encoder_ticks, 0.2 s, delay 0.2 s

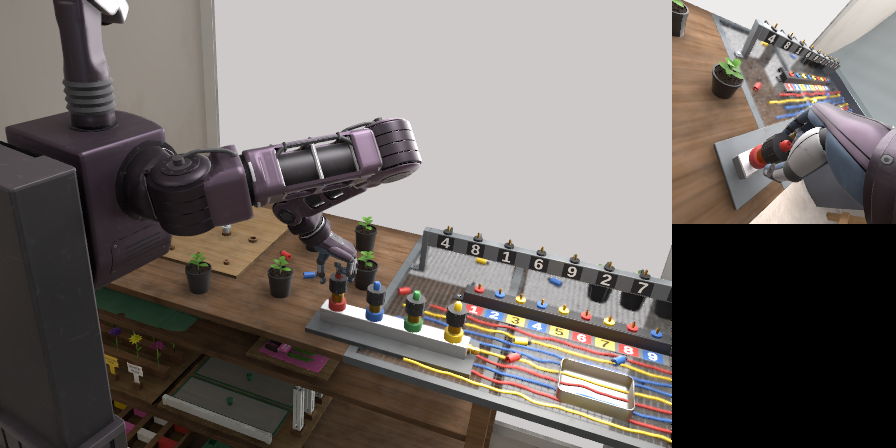R joints 103 39 -137 126 49 -82 145, 429 -198 116, -1 1 -100, 69 -73 -1, 29, tips 13 11 105, 13 68 105, 5 36 62, -8 34 55, -18 33 50. Torso joints 760. Base. Camera -470 -746 773, 76 47 -45, 55 -84 5
3219,2487,491,3484,2603,1120,3702,29,13,11,105,13,68,105,5,36,62,-8,34,55,-18,33,50,760,0,0,2048

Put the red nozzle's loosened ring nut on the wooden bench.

3270,2345,436,3361,2906,1135,3947,29,13,11,105,13,67,105,5,37,62,-8,35,55,-18,33,49,759,0,0,2048
